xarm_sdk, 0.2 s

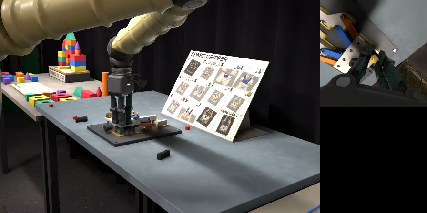R 529 -177 73, 0 0 -100, -94 -34 0, 20. Base. Camera -122 -1125 408, 63 73 -25, 76 -65 2
arm.set_servo_cartesian([529.1, -177.3, 72.8, -180.0, -0.1, -69.9])
arm.set_gripper_position(151)
base.move(0.0, 0.0, 0.0)

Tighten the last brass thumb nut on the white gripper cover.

arm.set_servo_cartesian([529.4, -175.4, 72.6, -179.7, 0.1, -46.4])
arm.set_gripper_position(265)
